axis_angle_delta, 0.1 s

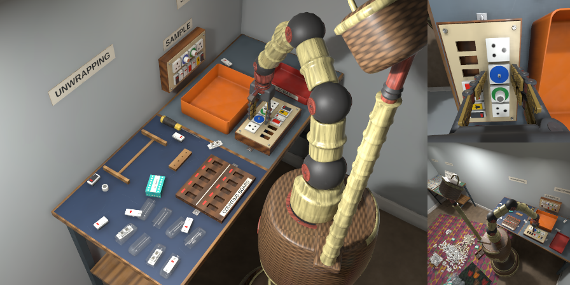R 283 -480 69, 0 0 -100, 94 -35 1, 56. Base. Camera 138 914 1474, 16 -64 -75, -97 -24 0

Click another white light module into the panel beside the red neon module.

position: 0.4 0.3 3.6; rotation: -0.02 0.37 0.93 1.1
base: 0.0 0.0 0.0
